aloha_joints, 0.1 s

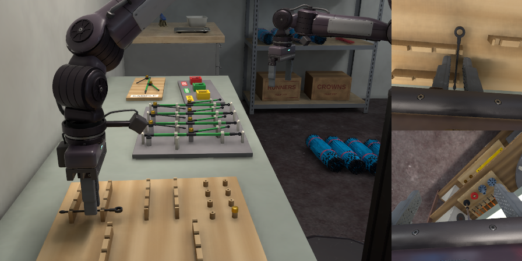R joints -17 5 -15 114 1 -97 14, 352 -148 81, 0 0 -100, 0 100 0, 110. L joints 48 75 -113 35 -33 38 117, 232 760 47, 0 0 -100, -68 73 0, 18. Torso joints 818. Base. Camera -298 1130 412, 59 -73 -35, -78 -63 0
[0.843, 1.313, -1.975, 0.617, -0.578, 0.668, 2.041, 0.16, -0.291, 0.081, -0.257, 1.994, 0.025, -1.693, 0.244, 1.00, 0.818, 0.000, 0.000, 0.000]

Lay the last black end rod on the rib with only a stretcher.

[0.813, 1.296, -1.967, 0.596, -0.555, 0.679, 2.058, 0.16, -0.291, 0.081, -0.256, 1.995, 0.025, -1.692, 0.244, 1.00, 0.818, 0.000, 0.000, 0.000]
